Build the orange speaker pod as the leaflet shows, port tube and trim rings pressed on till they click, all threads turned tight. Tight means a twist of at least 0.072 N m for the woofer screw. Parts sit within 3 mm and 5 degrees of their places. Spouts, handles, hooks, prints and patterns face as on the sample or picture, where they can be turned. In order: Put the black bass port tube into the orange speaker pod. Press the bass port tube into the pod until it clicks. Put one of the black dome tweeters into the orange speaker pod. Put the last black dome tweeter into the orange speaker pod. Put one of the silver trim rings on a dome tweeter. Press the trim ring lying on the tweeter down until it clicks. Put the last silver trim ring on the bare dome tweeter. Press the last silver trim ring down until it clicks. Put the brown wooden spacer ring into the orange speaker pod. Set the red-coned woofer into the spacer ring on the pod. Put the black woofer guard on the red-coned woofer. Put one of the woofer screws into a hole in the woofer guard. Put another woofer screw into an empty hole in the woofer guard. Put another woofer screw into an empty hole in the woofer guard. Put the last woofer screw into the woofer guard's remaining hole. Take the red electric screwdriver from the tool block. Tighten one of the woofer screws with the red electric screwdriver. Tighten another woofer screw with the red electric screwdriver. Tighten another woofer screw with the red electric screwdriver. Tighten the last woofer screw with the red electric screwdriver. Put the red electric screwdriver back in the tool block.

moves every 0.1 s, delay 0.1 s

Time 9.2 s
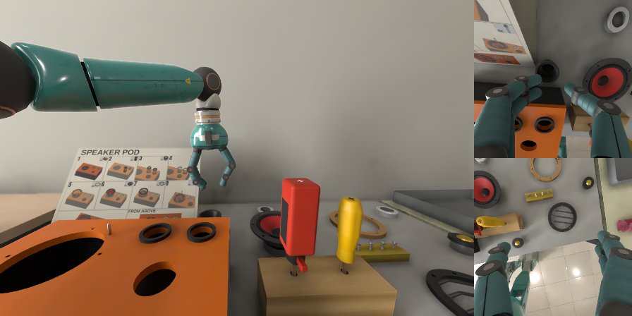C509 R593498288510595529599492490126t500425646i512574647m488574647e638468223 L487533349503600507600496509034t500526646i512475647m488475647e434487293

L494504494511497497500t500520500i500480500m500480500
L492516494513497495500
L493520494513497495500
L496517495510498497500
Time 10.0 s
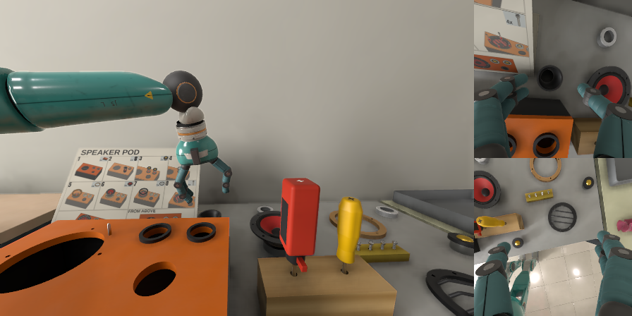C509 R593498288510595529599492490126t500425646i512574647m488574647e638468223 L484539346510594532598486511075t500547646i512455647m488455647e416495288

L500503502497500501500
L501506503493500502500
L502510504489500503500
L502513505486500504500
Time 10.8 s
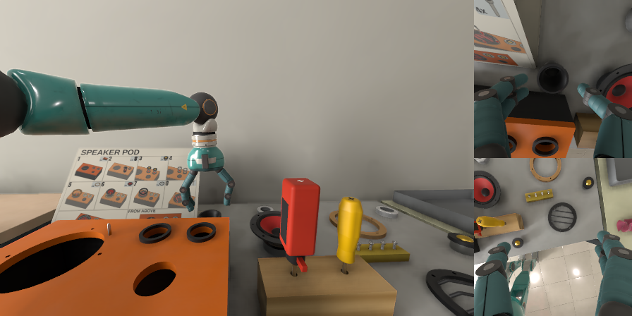C509 R593498288511595529599492490126t500425646i512574647m488574647e638468223 L484548348501600503599498514075t500547646i512455647m488455647e431493292

L500519501
L500513500
L500507500500500500500
hold
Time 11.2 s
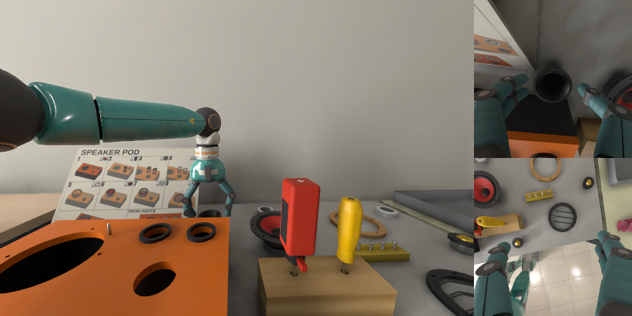C509 R593498288510595529599492490126t500425646i512574647m488574647e638468223 L484555348500600500599500514075t500547646i512455647m488455647e436496292

hold
hold
Lt500492500i500508500m500508500
Lt500488500i500512500m500512500
Lt500488500i500512500m500512500
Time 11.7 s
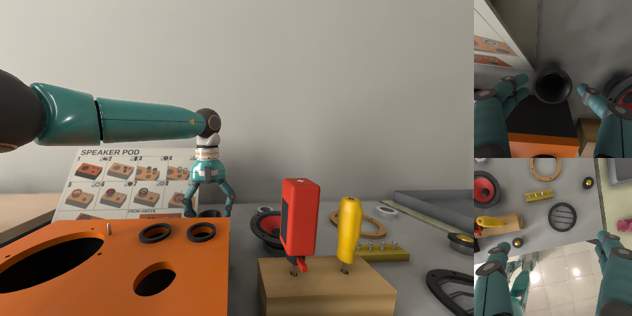C509 R593498288510595529599492490126t500425646i512574647m488574647e638468223 L484555349500600500599500514069t500543646i512458647m488458647e436496292

Lt500488500i500512500m500512500
Lt500499500i500501500m500501500
Lt500494499i500504499m500504499
Lt500488497i500508498m500508498
Lt500484496i500512498m500511498
Li500511498
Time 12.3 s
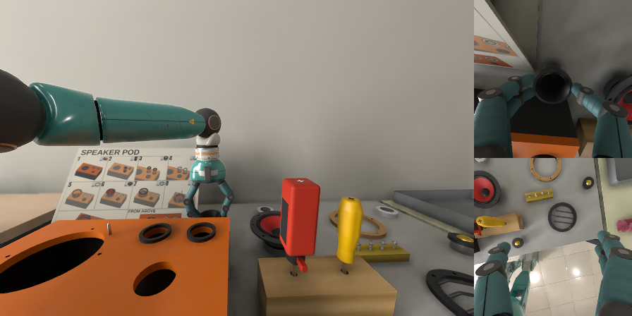C509 R593498288510595529599492490126t500425646i512574647m488574647e638468223 L484555349500600500599500514053t500536646i512466647m488466647e436496292

Lt500484496i500513497m500513497
Lm500513498
hold
Li500513498
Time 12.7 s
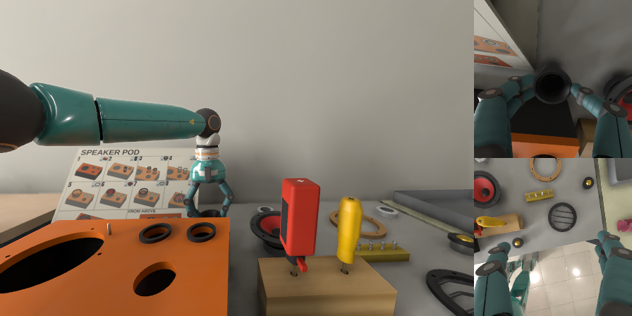C509 R593498288510595529599492490126t500425646i512574647m488574647e638468223 L484555349500600500599500514051t500535645i512466646m488466646e436496292

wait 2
L500495500
L500486499501501500500
L500476499503501499500
L500469499503502499500
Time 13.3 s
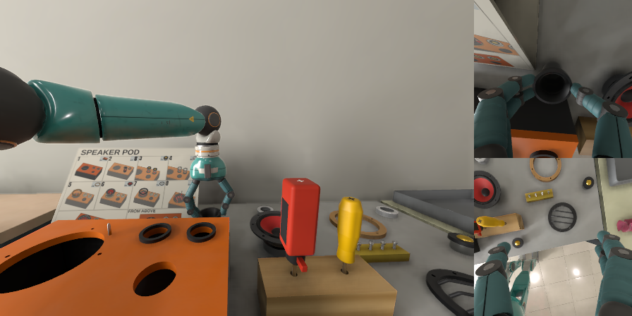C509 R593498288510595529599492490126t500425646i512574647m488574647e638468223 L484553349500600500599500513051t500534645i512466647m488466647e436495292

L499466500503502499500
L500465500503502499500
L500465499503502499500
L500464498504502499500
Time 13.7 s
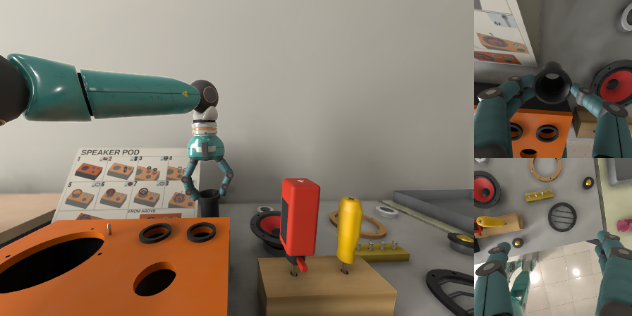C509 R593498288510595529599492490126t500425646i512574647m488574647e638468223 L484539348502600505599497511051t500534645i512466647m488466647e431489292

L499466494504502499500
L498467488504503499500e486491498
L497474477505503499500
L495482464506504498500
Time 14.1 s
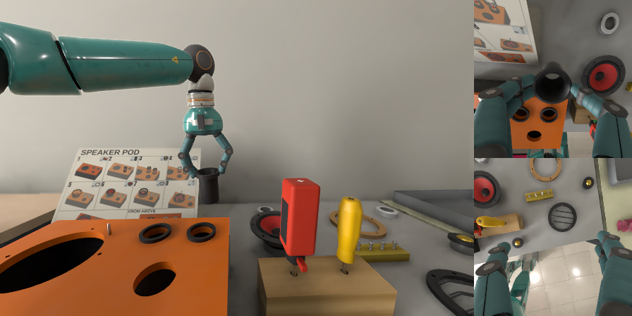C509 R593498288510595529599492490126t500425646i512574647m488574647e638468223 L484523346504599512600495507051t500534645i512466647m488466647e427483292

L494490455506504498500
L494496451504504499500e469499489
L495500450501505500500e474492490
L495500450497506502500
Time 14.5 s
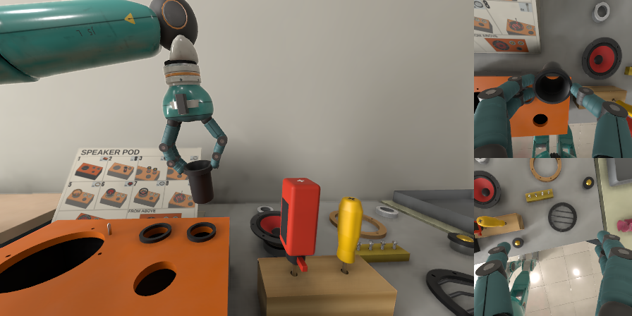C509 R593498288510595529599492490126t500425646i512574647m488574647e638468223 L482518328507598520600493500051t500534645i512466647m488466647e413483288

L495501451493506503500e488490494
L495501451489507504500e492486496
L495502453488507505500e495485498
L496506459489506505500e498487499
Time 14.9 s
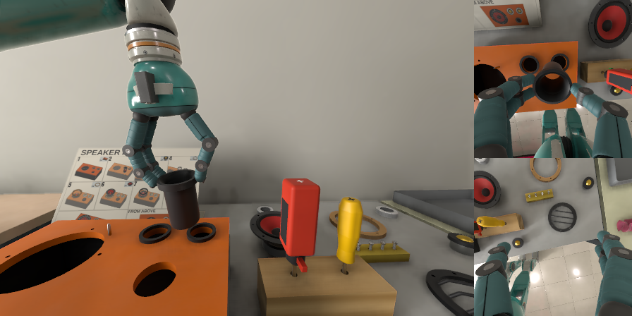C509 R593498288510595529599492490126t500425646i512574647m488574647e638468223 L480518306505599512600496492051t500534645i512466647m488466647e406478285

L498510471491505503500e499494499
L499513485
L499513495
L500506500499500500500
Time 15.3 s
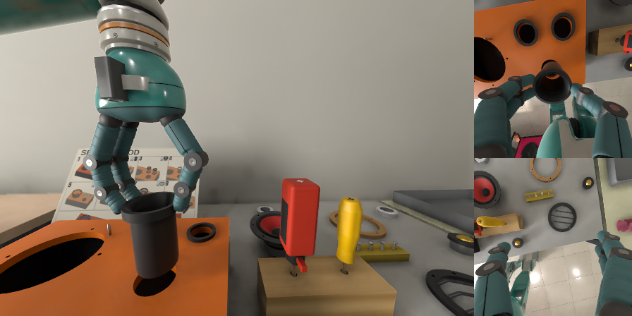C509 R593498288510595529599492490126t500425646i512574647m488574647e638468223 L479522293501600500599500485051t500534645i512466647m488466647e405476284

hold
hold
hold
L498504501500500501500
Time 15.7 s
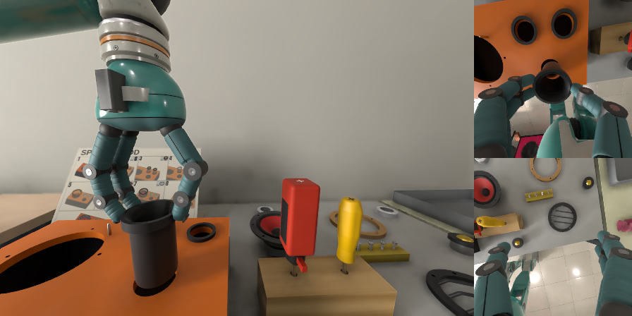C509 R593498288510595529599492490126t500425646i512574647m488574647e638468223 L479524293500600500599499485051t500534645i512466647m488466647e405476284

L497508502
L498509502
L499508501
L500510500
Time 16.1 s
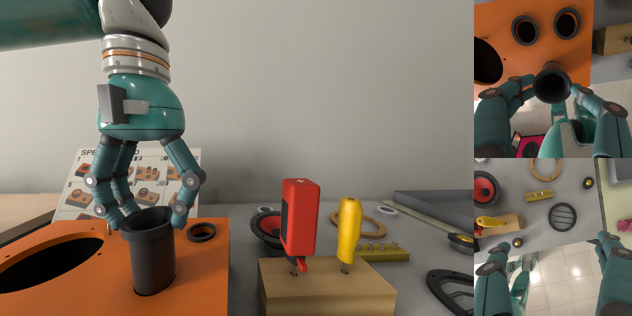C509 R593498288510595529599492490126t500425646i512574647m488574647e638468223 L478527294500600499599500485051t500534645i512466647m488466647e405478284

L500513500
L500517500
L500519500
L500521500
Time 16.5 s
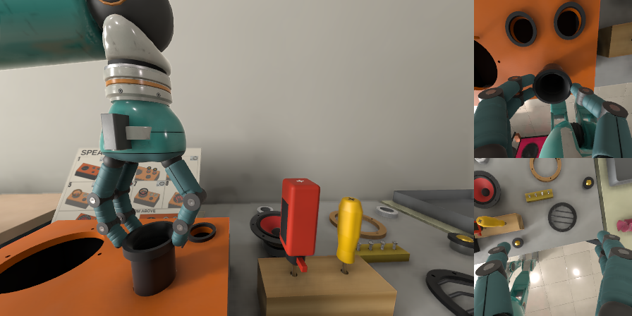C509 R593498288510595529599492490126t500425646i512574647m488574647e638468223 L478533294499600499599500485051t500534645i512466647m488466647e404481284

L500521501
L500519501
L500515500
L499509500
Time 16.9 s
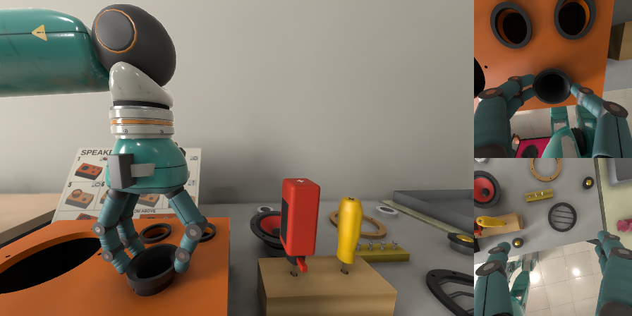C509 R593498288510595529599492490126t500425646i512574647m488574647e638468223 L478542294500600499599500485051t500534645i512466647m488466647e404486284

hold
L500500500
hold
Lt500488498i500510498m500510498
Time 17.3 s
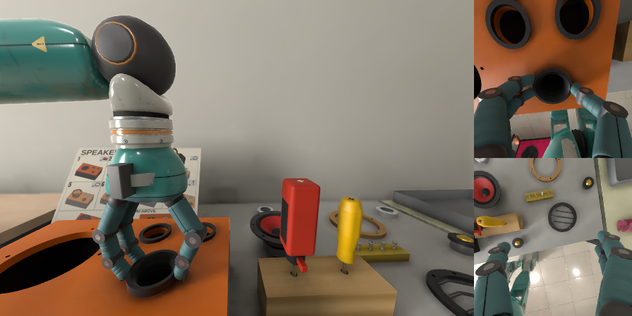C509 R593498288510595529599492490126t500425646i512574647m488574647e638468223 L477543294500600499599500485051t500534645i512466647m488466647e404487283

Lt500496500i500503500m500503500
Lt500501500i500499500m500499500
Lt500502500i500498500m500498500
Lt500503500i500497500m500497500
Lt500503500i500496500m500496500
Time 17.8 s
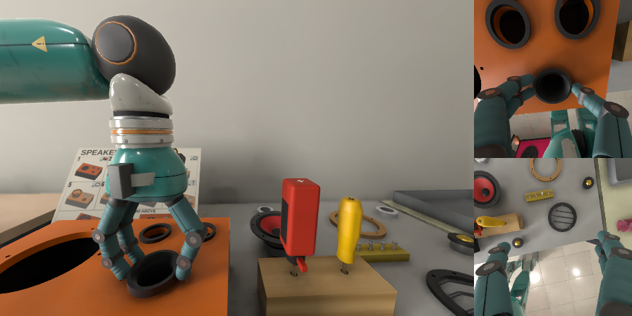C509 R593498288510595529599492490126t500425646i512574647m488574647e638468223 L477543294500600500599500485056t500537646i512464647m488464647e404487283

hold
Lt500502500
hold
L501497500t500501500
L501493500t500496500i500504500m500504500
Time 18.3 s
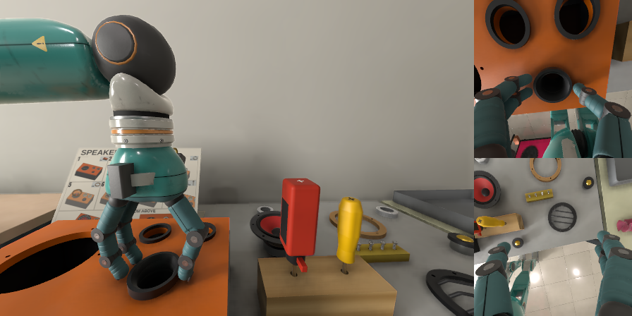C509 R593498288510595529599492490126t500425646i512574647m488574647e638468223 L478543294500600500599500485062t500540646i512461647m488461647e404487283

L501491499501500500500t500488500i500512500m500512500
L501493499t500488500m500512500
L501496500t500496500i500503500m500503500
Lt500495499i500504499m500504499
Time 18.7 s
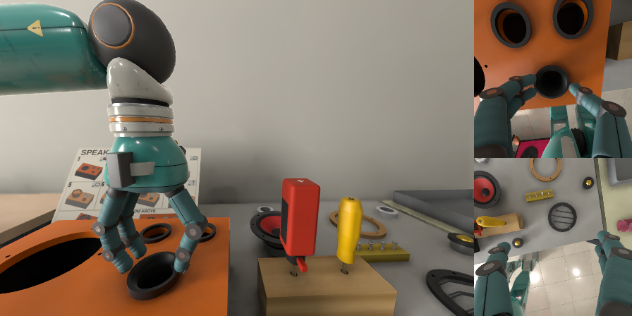C509 R593498288510595529599492490126t500425646i512574647m488574647e638468223 L478540294500600501599500485045t500531646i512469647m488469647e404486284

Lt500497500i500504500m500504500
Lt500495499i500505499m500504499
Lt500490497i500508498m500508498
Lt500499500i500501500m500501500
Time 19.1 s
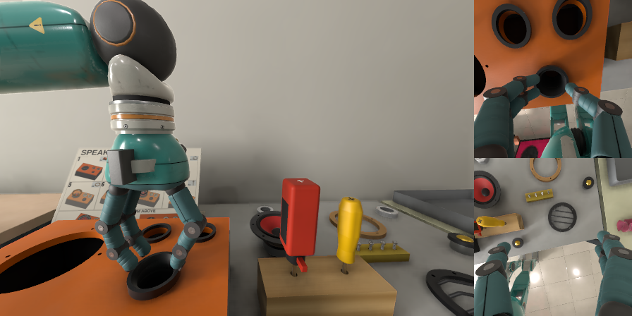C509 R593498288510595529599492490126t500425646i512574647m488574647e638468223 L478540294500600500599500485036t500527645i512473647m488473646e405485284

Lt500494499i500505499m500505499
L500501500t500502502i500500501m500501501
L500504500t500494499i500504499m500504499
L500506500t500503501i500499501m500500501
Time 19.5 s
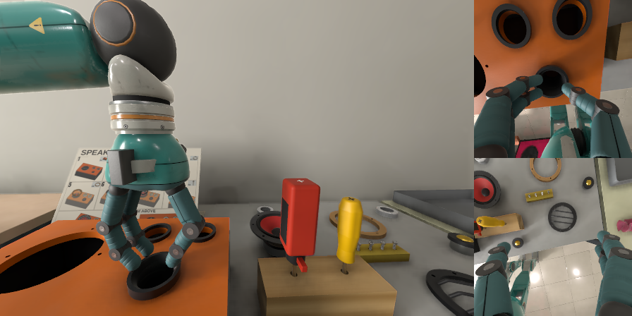C509 R593498288510595529599492490126t500425646i512574647m488574647e638468223 L478540294500600500599500485027t500521644i512478646m488477646e405485284

L499507500m500499501
L500507500t500504501
L500509500
L499509500t500505502
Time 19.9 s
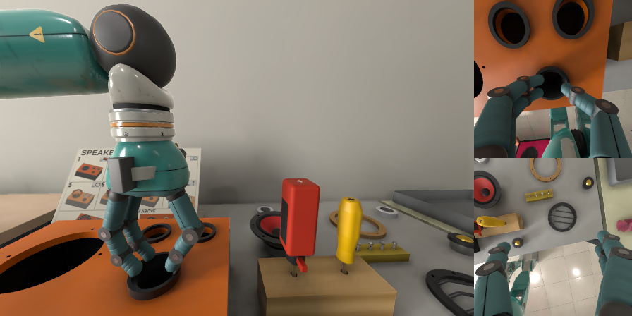C509 R593498288510595529599492490126t500425646i512574647m488574647e638468223 L478541294500600501599500485025t500520644i512478646m488478646e405486284

L499510500t500507503
Li500497502
Lt500508503m500498501
Lt500509503i500496502m500497501
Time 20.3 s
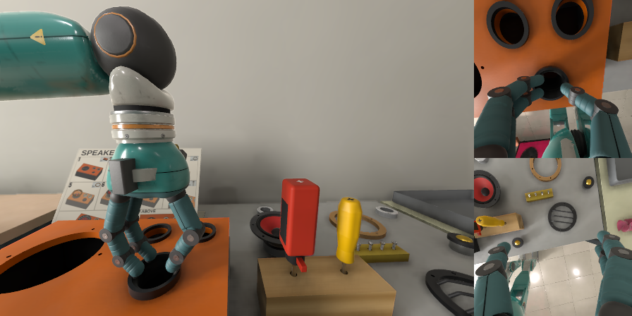C509 R593498288510595529599492490126t500425646i512574647m488574647e638468224 L478542294500600501599500485024t500520644i512479646m488479646e405487284

Lt500510503
Li500495502
L499510500t500511504m500496502
L499512500t500512504i500494503m500495502
L499514500t500513504i500493503
Lt500514504
L499515500t500515504i500493502m500495501
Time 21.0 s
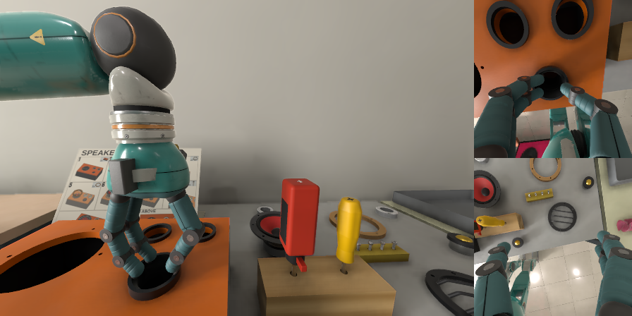C509 R593498288510595529599492490126t500425646i512574647m488574647e638468224 L478542294500600501599500485024t500520644i512479646m488478647e404487284

Lt500516504
L499516500t500517504i500492502
Lt500518504
Lt500519505m500494502
Lt500520505i500491503
hold
R501500503t500504500i500496500m500496500 L499513501t500523505i500488503m500491502
R506506507500501500500t500512500i500488500m500488500 L498498501t500524505
R513513513501503500500 L496481502500499501500t500525504i500487502m500490501
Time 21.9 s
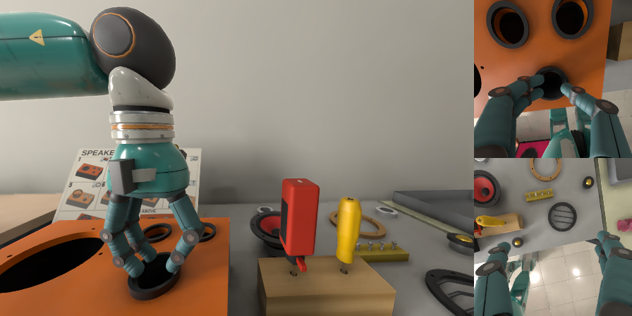C508 R593498288510595529599492490126t500426646i512573647m488573647e638468224 L478542294501600501599500485024t500520644i512479646m488478646e404487284

R521519521501504500500t500510499i500489499m500489499 L486472506504497501500t500504500i500488502m500492501
R526525525501505500500t500507499i500490499m500490499 L475472510508496499500t500488498i500502499m500501499
R529532528501506501500t500506500i500489500m500489500 L464484513510494498500t500485497i500507498m500505499
R531533530502506501500t500506500i500488500m500488500 L457492516512493498500t500489498
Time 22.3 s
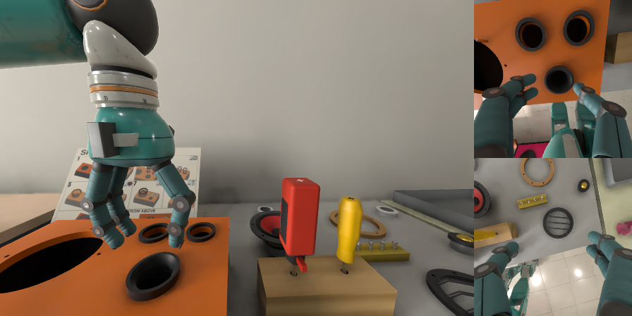C509 R601506296512595529598493484101t500439645i512558647m488558647e639471223 L472532296500600506599500488052t500538648i512467649m488469648e399480281

R532534531501506500500t500506500i500487500m500487500 L454495515511492499500i500505499
R532533531501506500500t500507500i500490500m500490500 L453494511509492500500
R532534530501506501500t500508500i500495500m500495500 L453495507507492500500
R532534530501506501500t500509500i500497500m500497500 L453495505506492501500m500501500
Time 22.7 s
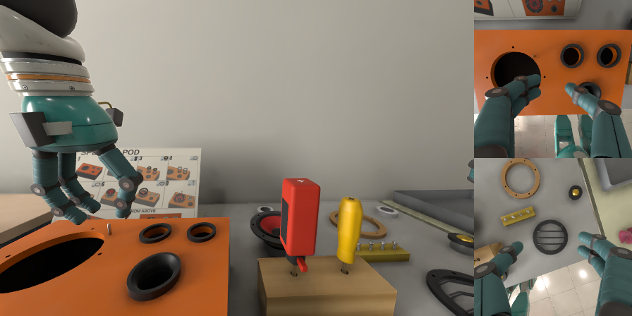C509 R615520309513595529597494475080t500446645i512544646m488544646e639479225 L453528302501597522600500499035t500527646i512475647m488474647e382475266

R531533531501506501500t500509500 L456495502504493502500
R531533531501506501500t500505500i500493500m500493500 L461496501502494502500
R532533531500506502500t500499500i500499500m500499500 L470498500501495501500
R532533531500506502500t500504500i500497500m500497500 L481499500501496500500
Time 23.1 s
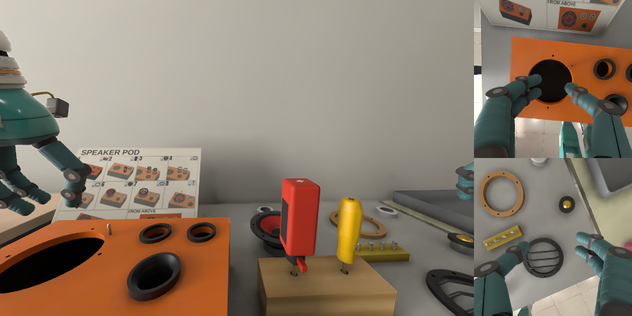C509 R629534322514595528594496467067t500456645i512541646m488541646e636488232 L434526304496596529599501510035t500527646i512475647m488475647e372468250

R530531530500506502500t500502500i500502500m500502500 L491499500
R527528527501506501500
R520522521501504501500
R513515514500502501500
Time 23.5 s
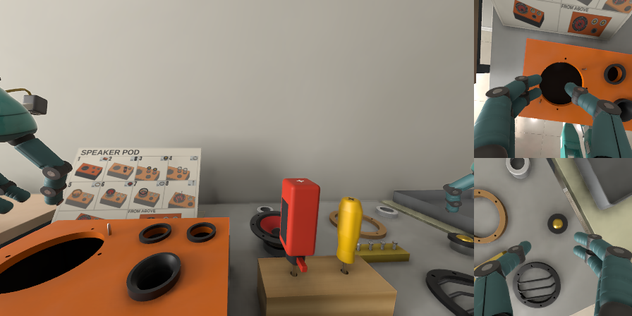C509 R642548334513596526591499459065t500458646i512540647m488540647e629494244 L429525304495595530599501513035t500527646i512475647m488475647e370466245

R506507507500501500500
hold
L500501500
hold
